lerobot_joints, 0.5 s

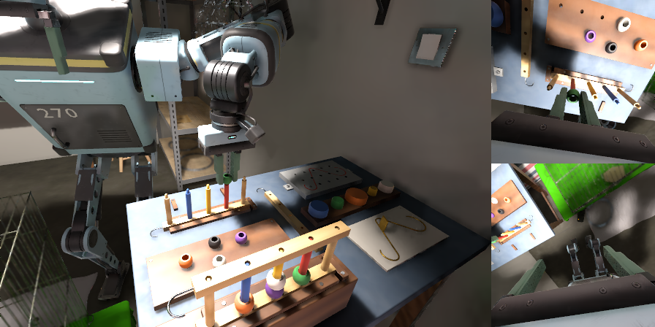R joints 144 1 -66 94 113 -112 101, 363 47 1080, 0 0 -100, 0 -100 0, 110. L joints 14 117 11 122 107 -68 52, 412 398 862, 1 0 -100, 27 -96 0, 24. Torso joints 304. Base. Camera 867 341 1153, -85 19 -48, 18 98 5
{"right_j1.pos": 143.6, "right_j2.pos": 1.5, "right_j3.pos": -65.6, "right_j4.pos": 93.9, "right_j5.pos": 113.2, "right_j6.pos": -111.9, "right_j7.pos": 101.3, "right_grip.pos": 100, "left_j1.pos": 14.0, "left_j2.pos": 117.2, "left_j3.pos": 11.3, "left_j4.pos": 122.2, "left_j5.pos": 106.8, "left_j6.pos": -68.1, "left_j7.pos": 52.3, "left_grip.pos": 21, "t1.pos": 303.8, "forward.pos": 0.0, "left.pos": 0.0, "turn_left.pos": 0.0}

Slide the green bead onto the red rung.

{"right_j1.pos": 143.6, "right_j2.pos": 1.5, "right_j3.pos": -65.6, "right_j4.pos": 93.9, "right_j5.pos": 113.2, "right_j6.pos": -111.9, "right_j7.pos": 101.3, "right_grip.pos": 100, "left_j1.pos": 12.6, "left_j2.pos": 117.1, "left_j3.pos": 11.1, "left_j4.pos": 122.4, "left_j5.pos": 105.7, "left_j6.pos": -66.8, "left_j7.pos": 52.7, "left_grip.pos": 19, "t1.pos": 303.8, "forward.pos": 0.0, "left.pos": -0.2, "turn_left.pos": 0.0}
